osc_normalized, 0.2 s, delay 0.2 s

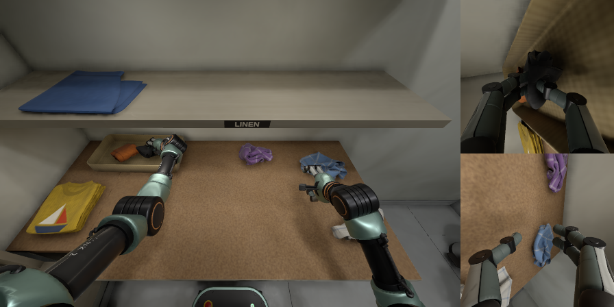R 488 -289 943, 71 0 -71, 71 0 71, 50, tips 0 -34 145, 12 33 147, -12 33 146. L 725 381 861, 45 69 -56, -31 -47 -83, 5, tips 0 6 143, 12 -17 147, -12 -16 147. Base. Head 0 48. Camera 132 0 1487, 67 0 -74, 0 -100 0

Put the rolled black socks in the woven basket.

[0.000, 0.000, 0.000, 0.000, 0.000, 0.000, 0.21, 0.000, 0.000, 0.000, 0.000, 0.000, 0.000, 0.000, 0.000, 0.000, -0.013, -0.024, -0.016, -0.024, 0.012, -0.001, 1.00, 0.000, 0.000, 0.000, 0.000, 0.000, 0.000, 0.000, 0.000, 0.000, 0.000, 0.000, 0.000, 0.000, 0.000]
